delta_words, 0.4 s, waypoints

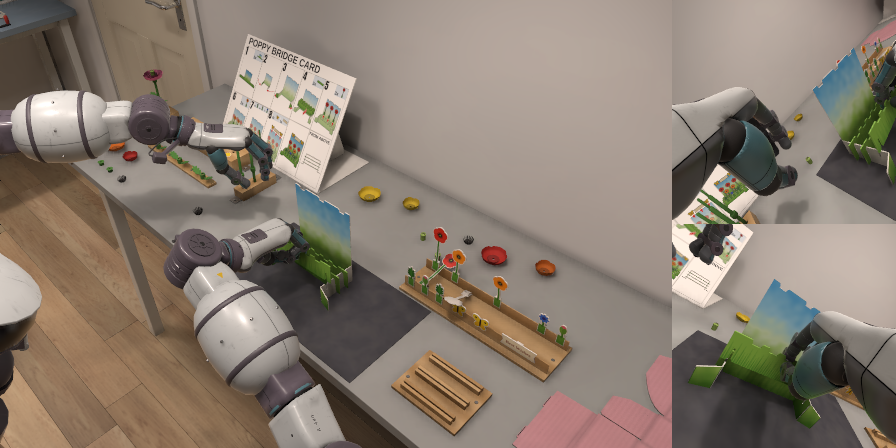R -129 850 904, 36 89 27, 71 -45 53, 0, tips 27 75 142, 30 88 155, 8 54 93. L -218 774 1107, 38 92 7, -91 38 -16, 26, tips 22 -34 153, 30 -81 155, 5 -81 154. Base. Camera 922, -3 64 77, 100 4 0

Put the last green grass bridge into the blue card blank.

R left 2 down 4 away 2 tipaway 2 cw 3t500503498i500495499m500499501 L left 1 close 1t500500500m500500500 B500500500
